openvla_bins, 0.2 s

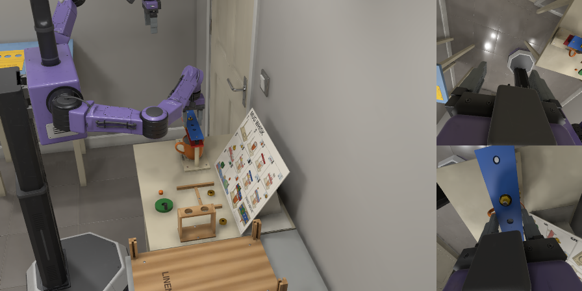R -108 -96 1980, -3 82 57, 97 -11 21, 51. L -299 -530 2125, -3 82 57, 35 54 -76, 94. Base. Camera 1227, 3 -82 -57

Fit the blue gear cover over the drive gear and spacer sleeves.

128 132 131 128 128 128 100 128 128 128 128 128 128 255 128 128 128
